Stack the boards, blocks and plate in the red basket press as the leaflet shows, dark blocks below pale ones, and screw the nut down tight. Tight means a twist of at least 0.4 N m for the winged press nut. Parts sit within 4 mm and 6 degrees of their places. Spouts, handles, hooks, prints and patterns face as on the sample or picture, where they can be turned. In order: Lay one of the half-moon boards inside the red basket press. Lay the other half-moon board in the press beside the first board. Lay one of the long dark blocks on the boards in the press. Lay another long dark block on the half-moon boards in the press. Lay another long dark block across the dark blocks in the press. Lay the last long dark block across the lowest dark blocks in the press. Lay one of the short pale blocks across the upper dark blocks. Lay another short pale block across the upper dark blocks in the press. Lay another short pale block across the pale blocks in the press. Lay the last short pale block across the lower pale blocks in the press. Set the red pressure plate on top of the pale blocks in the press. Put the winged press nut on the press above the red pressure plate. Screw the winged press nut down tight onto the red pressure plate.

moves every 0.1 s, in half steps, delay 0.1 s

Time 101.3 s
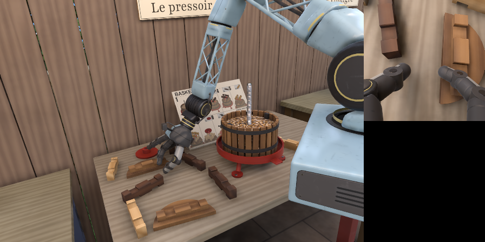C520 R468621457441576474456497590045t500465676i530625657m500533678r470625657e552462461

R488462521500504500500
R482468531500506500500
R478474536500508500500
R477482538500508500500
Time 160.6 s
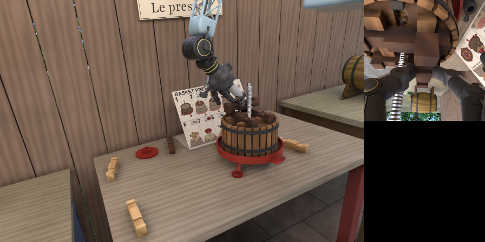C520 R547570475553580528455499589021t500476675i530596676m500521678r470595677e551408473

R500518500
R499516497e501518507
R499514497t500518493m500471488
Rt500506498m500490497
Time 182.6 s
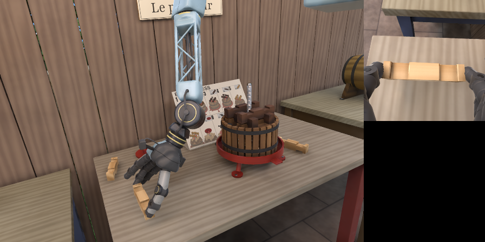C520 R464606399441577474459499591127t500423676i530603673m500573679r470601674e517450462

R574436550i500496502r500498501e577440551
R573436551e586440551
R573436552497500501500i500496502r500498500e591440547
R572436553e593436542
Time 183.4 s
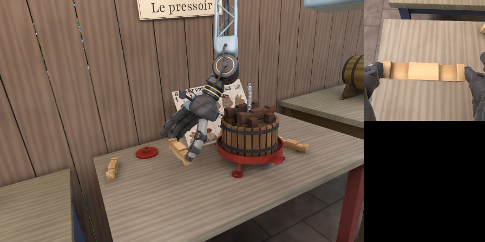C520 R495579422441576474460500592126t500423677i530596676m500573679r470594676e555422479

R567438558
R567442558499500502500e606434503
R567444558e585430491
R567446558e580430484
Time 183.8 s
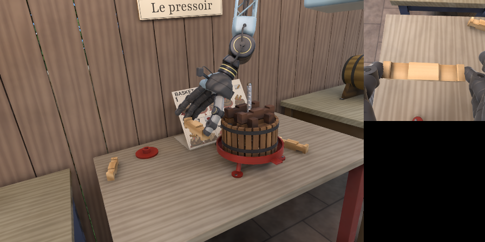C520 R510566435440576475460499592126t500423677i530594677m500573679r470594676e577406479

R571450560498498499500e588436481
R576456562e580442479
R579462566500498500500e559446476
R579474566500498500500e542458478
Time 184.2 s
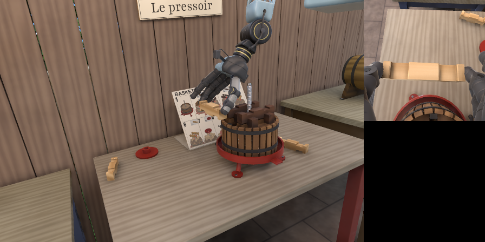C520 R527557449441576474459499591127t500423677i530594677m500573679r470594676e593393475

R583486563
R583500561
R579512557500498500500
R562520542
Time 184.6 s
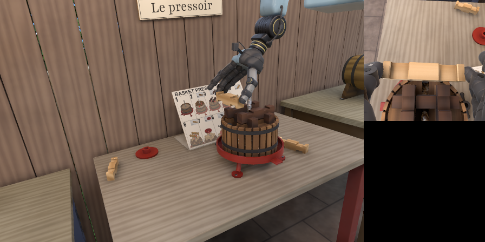C520 R544558461441576473458500591127t500423677i530594677m500573679r470594676e599390473

R544524528
R527522518
R513516509
R505508503
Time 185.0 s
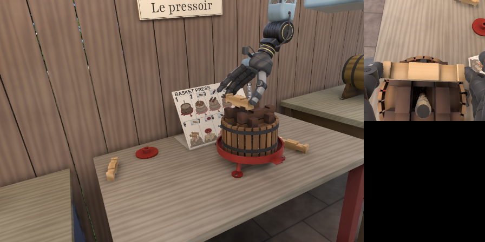C520 R549562465441576473458500591127t500423677i530594677m500573679r470594676e602394475

R502502501
hold
hold
R504506502501496498500
R507512504501494498500
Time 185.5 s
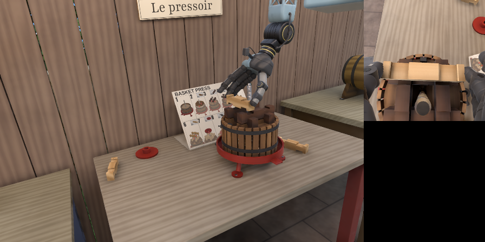C520 R549562465442576473458500591127t500423677i530594677m500573679r470594676e601395475

R505516503
R504516502500498500500
R502518501
R500518500
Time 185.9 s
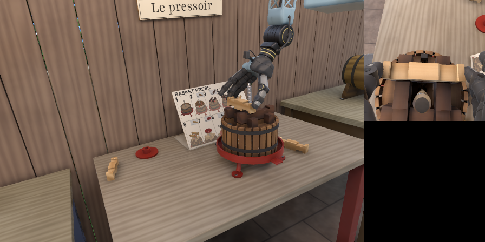C520 R551566465443577471455500589127t500423677i530594677m500573679r470594676e601398477

R498516499
R500512500t500526502m500460500
R500506500t500509502m500486502
Rt500499500m500500501
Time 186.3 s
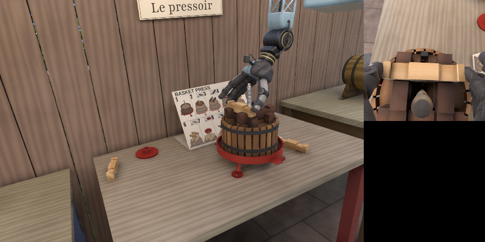C520 R551569465443577471455500589128t500423677i530594677m500574679r470594676e601401478

Rm500500501
Rm500500501
Rt500500501
Rt500498501m500502500
Rt500497501
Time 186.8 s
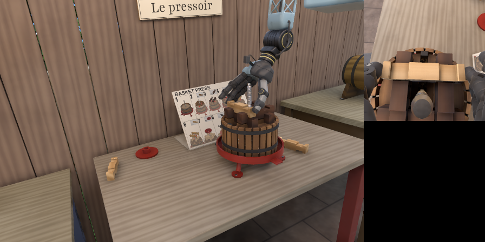C520 R551569465443577472455500589135t500419677i530594677m500577680r470594676e602401478

hold
Rt500498499i500514493m500503499r500514493
Ri500517491m500504499r500517491
R500498500t500498499i500517490m500504499r500520488
R504488502i500514490r500517488
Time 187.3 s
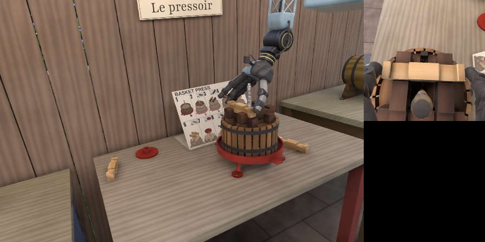C520 R551569465443577472455500589140t500417676i530608670m500580679r470608669e601401478

R513476506t500496499i500512491m500504499r500512491
R532464520503506495500t500496500i500510492r500508494
R551460536505514489500m500503500r500505496e503444470
R562468551508526479500t500499500i500503497m500502500r500502498e503440468
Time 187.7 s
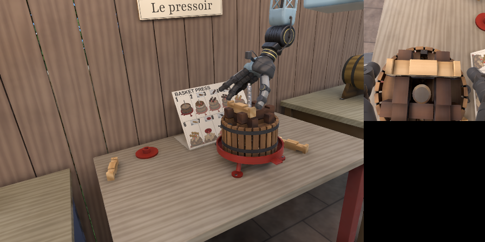C520 R555563469444579475458500591148t500413676i530622659m500584678r470624658e602392474

R563480558509536473500e498444468
R558488567509542469500r500503498e487452471
R553492573506544465500i500504497e472460475
R546492583503546466500r500503497e451470482
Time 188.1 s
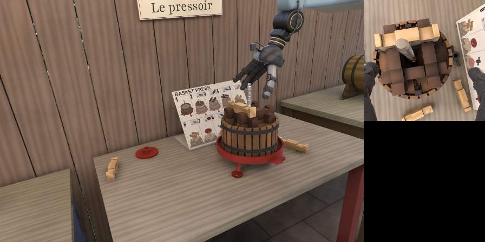C520 R570559485459591495488500599150t500412676i530622659m500586678r470624658e600382468

R537494592502548470500i500503497e427484489
R527498598500548478500i500501499e417500497
R520506604499548484500e419518507
R516522604500548491500e446536520
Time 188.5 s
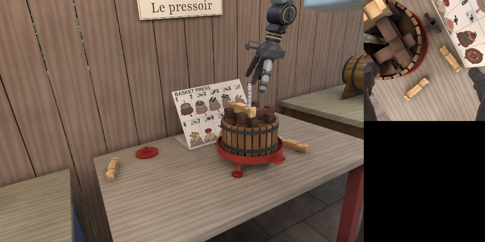C520 R577558502473596505520501598150t500412676i530625656m500586678r470625657e584382467

R511538595502546496500e480550531
R508554569504540504500e529554537
R505562540507534508500
R505566522508530511500
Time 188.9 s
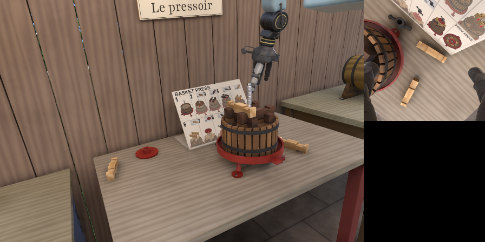C520 R579569521476596514552500585150t500412676i530625657m500586678r470625657e586393474

R503558513510524512500
R503548504509520509500
R503542499509518509500e491542518
R501540498509516509500e455546518
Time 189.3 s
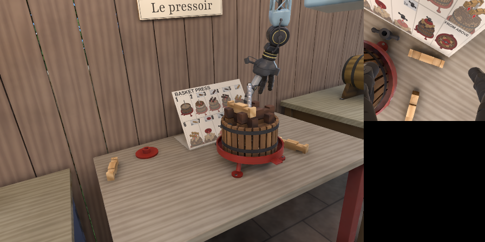C520 R580578522472593523564500577150t500412676i530625657m500586678r470625657e596403479

R500540500509516509500e440548517
R504556497513520511500e433570523
R504578491519526516500
R505592489522528515500
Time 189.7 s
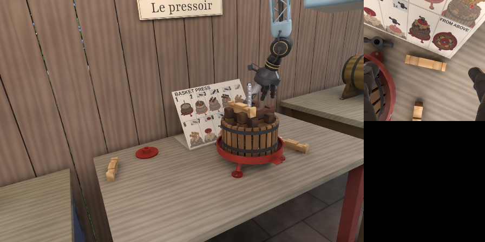C520 R580589522469589534574500567150t500412676i530625657m500586678r470625657e585417484

R504592491517522511500
R501580494513514506500
R497556496
R496534498
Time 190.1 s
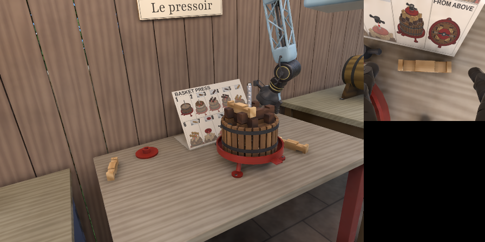C520 R581607521468582547582500557150t500412676i530625657m500586678r470625657e581437488

hold
R498504499
hold
hold
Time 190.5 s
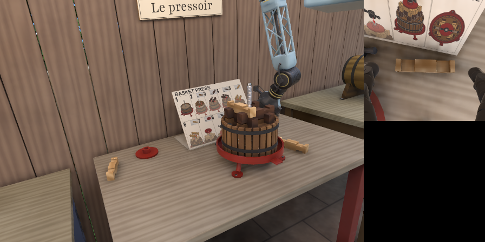C520 R580610521468582548583499557150t500412676i530625657m500586678r470625657e581440488

R498518508499498502500
R497536516
R497546516500498500500e507544504
R493542514e505544503
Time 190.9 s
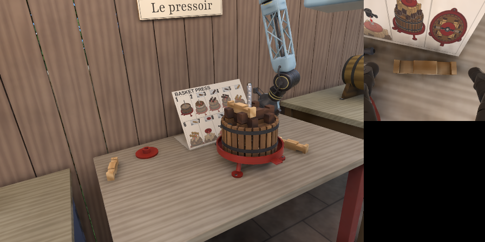C520 R580615523467582547582500557150t500412676i530625657m500586678r470625657e582446489

R494538508
R497530505t500502500m500499500
R497522501t500505500m500495500
R497512501t500508500m500492500
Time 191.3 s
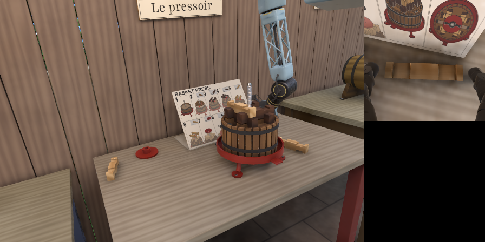C520 R579623525467582547582500558148t500414676i530625657m500585678r470625657e582452489

R500506500t500510500m500490500
Rt500502501i500499501m500496501r500499501
Rt500511503i500495505m500481503r500495504
Rt500524503i500493506m500461502r500493506
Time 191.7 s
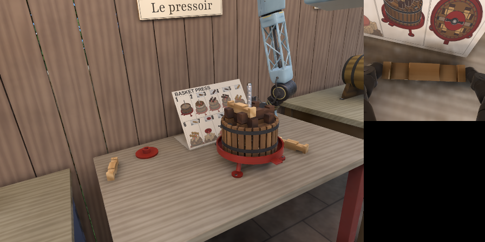C520 R579624525467582547582500558130t500421677i530624658m500574679r470623658e582453489

Rt500534502i500493506m500448498r500492506
Rt500533502i500492506r500492506
Rt500534501i500492506m500447496r500492506
Ri500492506r500492505
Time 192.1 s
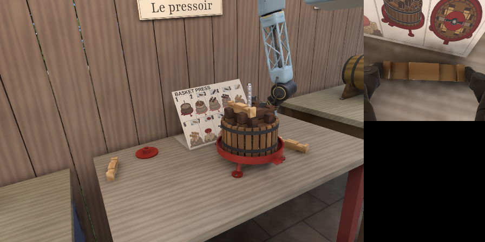C520 R579624525467582547582500558127t500423677i530614666m500574679r470613666e582453489

R500498500i500492505r500492505
R500490500i500492505r500492505
R499476502r500492505
R503454508i500494503r500492505
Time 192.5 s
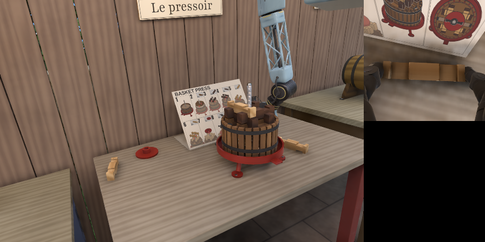C520 R579622525467582547582500558127t500423677i530605671m500573679r470605671e582451489

R509434513r500492504
R516414526i500496502m500448497e520414496
R522402533t500533502i500496502e530402493
R526396542498502499500
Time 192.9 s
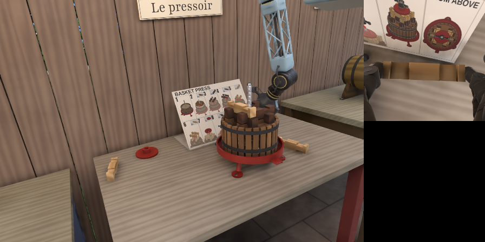C520 R581607529467582547582500557127t500424677i530600674m500574679r470596676e585434488

R526398546495504497500i500497501m500446497r500499500
R523400547487510494500
R521402544482516491500t500534502i500497501e528392471
R515414537480518490500e535406470
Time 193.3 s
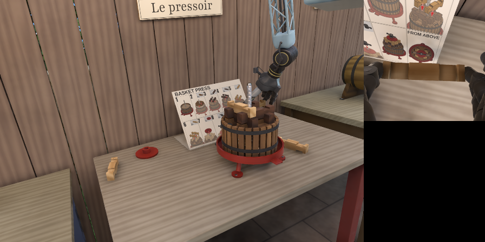C520 R587583540474587543586500551127t500423677i530596676m500573679r470595676e590412483

R511428528482518491500e545424473
R507438521482516491500e566438475
R504444515484516492500e588452476
R502454510489514495500e605470476
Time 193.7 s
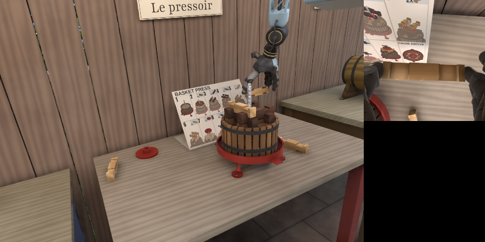C520 R589570544484592535591500541127t500423677i530594676m500573679r470595676e602398477

R497458505491512496500e616484477
R496460504490512497500e605492478
R496458507492512498500e580492479
R494460499491512500500e556492481
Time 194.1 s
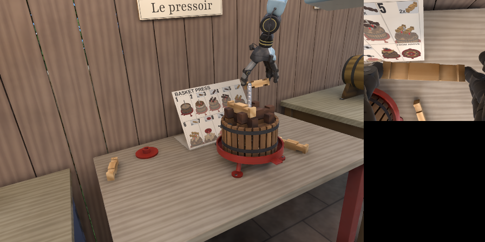C520 R589561546491595530595499531127t500423677i530594676m500573679r470595676e621394473

R481442484489520499500e520468478
R464424464486532497500
R450422444487540498500
R441434429492544498500
